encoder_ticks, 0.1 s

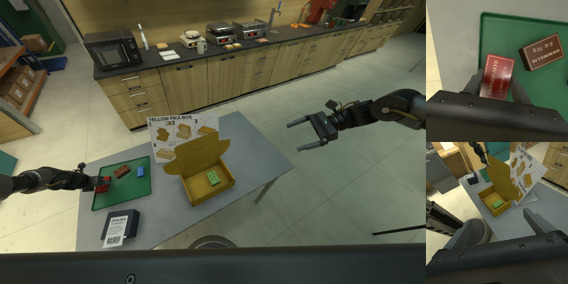R joints 92 69 -102 94 -45 47 -140, 503 -338 380, 3 83 -56, 100 -1 4, 110. L joints 63 62 -122 67 -15 -1 -68, 471 622 34, 33 6 -94, 15 -99 -1, 56. Torso joints 916. Base. Camera 127 -1 807, 64 -1 -77, -2 -100 0
3095,2829,891,3122,1531,2584,461,110,2760,2751,660,2806,1880,2042,1275,56,916,0,0,2048

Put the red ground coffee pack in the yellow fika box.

3095,2830,891,3122,1531,2585,459,110,2825,2798,663,2940,1796,1957,1292,44,916,0,0,2048
